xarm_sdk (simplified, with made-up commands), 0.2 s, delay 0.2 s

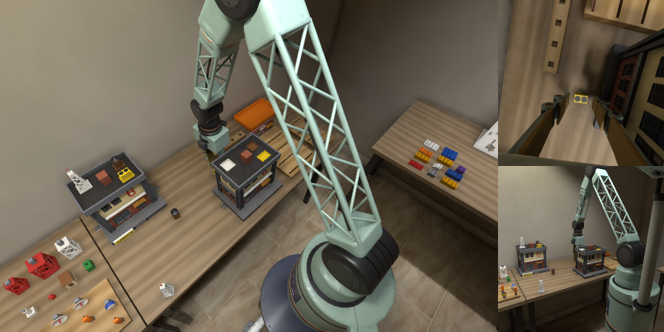R 474 -451 41, 0 0 -100, -79 62 1, 60. Base. Camera 308 202 930, 2 -60 -80, -100 -4 1
arm.set_servo_cartesian([474.4, -450.5, 40.6, 179.7, 0.0, -128.2])
arm.set_gripper_position(291)
base.move(0.0, 0.0, 0.0)

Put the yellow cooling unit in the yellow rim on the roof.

arm.set_servo_cartesian([474.1, -449.7, 13.2, 179.8, 0.0, -128.2])
base.move(0.0, -0.1, 0.0)
